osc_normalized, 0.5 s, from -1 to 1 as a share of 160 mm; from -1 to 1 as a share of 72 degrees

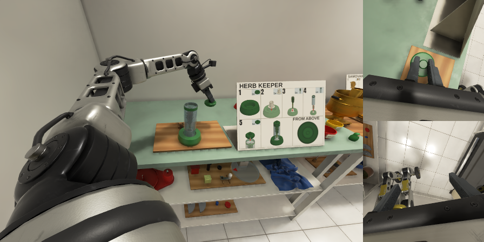R 296 -359 254, 0 0 -100, 0 -100 0, 110. L 536 483 180, 51 -21 -84, -38 -92 0, 18. Base. Head 56 33. Camera 90 74 433, 47 70 -55, 83 -56 0

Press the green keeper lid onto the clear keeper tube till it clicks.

[0.000, 0.000, 0.000, 0.000, 0.000, 0.000, -1.00, -0.481, -0.086, 0.399, -0.002, -0.002, 0.130, 1.00, 0.000, 0.000, 0.000, 0.000, 0.000]
